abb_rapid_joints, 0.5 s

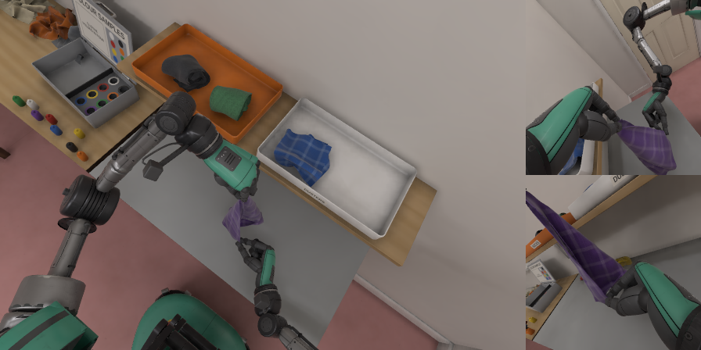R joints 115 40 -132 128 157 39 16, 452 57 188, 7 92 -38, 100 -7 1, 0, tips 15 40 125, 17 50 125, 6 44 66, -9 40 59, -21 40 54. L joints 83 35 -32 90 104 -95 -29, 494 103 405, 2 -24 -97, -9 97 -24, 0, tips 15 -39 125, 17 -52 126, 6 -45 63, -10 -43 56, -22 -42 51. Torso joints 221. Base. Camera 322 3 978, 38 15 -91, 58 -81 11
T_ROB_R: MoveAbsJ [115.4,39.9,-132.5,128.3,156.8,39.1,16.4], vmax, fine, tool0;
T_ROB_R: g_MoveTo 0.0;
T_ROB_R: Set_thumb [15.2,39.5,124.8];
T_ROB_R: Set_index [16.9,49.8,125.1];
T_ROB_R: Set_middle [6.2,43.6,66.4];
T_ROB_R: Set_ring [-9.5,40.0,59.0];
T_ROB_R: Set_little [-21.2,39.9,53.6];
T_ROB_L: MoveAbsJ [83.2,35.0,-32.1,89.6,104.3,-95.3,-29.2], vmax, fine, tool0;
T_ROB_L: g_MoveTo 0.0;
T_ROB_L: Set_thumb [15.4,-38.5,125.0];
T_ROB_L: Set_index [16.6,-52.4,125.9];
T_ROB_L: Set_middle [6.4,-45.3,62.5];
T_ROB_L: Set_ring [-10.0,-42.7,56.2];
T_ROB_L: Set_little [-22.0,-41.9,50.9];
Set_torso [221.4];
Set_base [0.0,0.0,0.0];

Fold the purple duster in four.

T_ROB_R: MoveAbsJ [118.0,42.7,-133.6,127.9,155.9,32.1,16.4], vmax, fine, tool0;
T_ROB_R: Set_thumb [19.0,69.2,111.1];
T_ROB_R: Set_index [22.8,21.9,109.8];
T_ROB_R: Set_middle [6.2,44.6,62.6];
T_ROB_R: Set_ring [-10.5,41.7,56.4];
T_ROB_R: Set_little [-21.4,41.6,51.3];
T_ROB_L: MoveAbsJ [82.1,36.1,-31.7,91.2,103.9,-94.0,-26.7], vmax, fine, tool0;
T_ROB_L: Set_thumb [18.2,-69.5,110.3];
T_ROB_L: Set_index [22.5,-21.3,110.2];
T_ROB_L: Set_middle [6.4,-44.5,63.2];
T_ROB_L: Set_ring [-10.0,-42.8,56.0];
T_ROB_L: Set_little [-21.6,-42.0,51.0];
